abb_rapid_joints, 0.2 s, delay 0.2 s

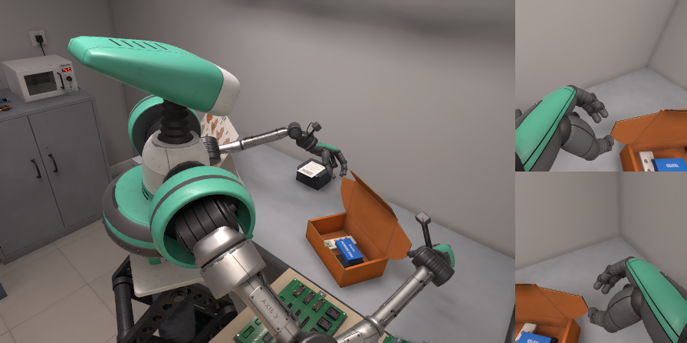R joints 32 52 -22 92 74 -47 38, 596 -266 193, 17 68 -71, 98 -22 2, 29, tips 15 24 124, 24 68 126, 6 69 125, -10 41 65, -21 39 60. L joints 37 34 -25 93 56 -56 44, 608 136 197, 9 -69 -72, -99 -12 -1, 28, tips 15 -25 124, 24 -69 125, 6 -68 125, -10 -40 66, -21 -39 60. Torso joints 321. Base. Camera -92 -680 843, 36 77 -54, 92 -39 5
T_ROB_R: MoveAbsJ [31.5,52.4,-22.2,91.5,74.1,-47.2,37.7], vmax, fine, tool0;
T_ROB_R: g_MoveTo 29.2;
T_ROB_R: Set_thumb [15.1,24.4,124.3];
T_ROB_R: Set_index [23.9,67.9,125.5];
T_ROB_R: Set_middle [5.9,69.2,124.8];
T_ROB_R: Set_ring [-9.6,40.7,65.5];
T_ROB_R: Set_little [-21.4,38.9,59.8];
T_ROB_L: MoveAbsJ [37.1,33.8,-24.5,92.5,55.9,-56.3,43.9], vmax, fine, tool0;
T_ROB_L: g_MoveTo 28.0;
T_ROB_L: Set_thumb [15.0,-25.5,124.3];
T_ROB_L: Set_index [23.6,-68.8,125.2];
T_ROB_L: Set_middle [6.4,-68.2,125.2];
T_ROB_L: Set_ring [-10.1,-40.0,66.5];
T_ROB_L: Set_little [-21.4,-39.2,59.9];
Set_torso [321.5];
Set_base [0.0,0.0,0.0];

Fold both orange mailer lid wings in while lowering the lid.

T_ROB_R: MoveAbsJ [32.0,49.0,-25.1,92.9,68.9,-45.9,40.2], vmax, fine, tool0;
T_ROB_R: g_MoveTo 19.5;
T_ROB_R: Set_thumb [15.2,29.5,124.2];
T_ROB_R: Set_index [23.4,62.9,125.0];
T_ROB_R: Set_middle [5.9,64.6,124.3];
T_ROB_R: Set_ring [-9.6,40.7,66.5];
T_ROB_R: Set_little [-20.4,38.9,59.7];
T_ROB_L: MoveAbsJ [38.5,29.3,-28.0,90.4,52.4,-54.4,43.4], vmax, fine, tool0;
T_ROB_L: g_MoveTo 19.4;
T_ROB_L: Set_thumb [15.1,-30.0,123.5];
T_ROB_L: Set_index [23.6,-65.7,125.2];
T_ROB_L: Set_middle [6.4,-65.0,124.8];
T_ROB_L: Set_ring [-10.1,-40.0,65.5];
T_ROB_L: Set_little [-20.5,-39.3,59.4];
Set_base [-0.1,0.0,0.0];
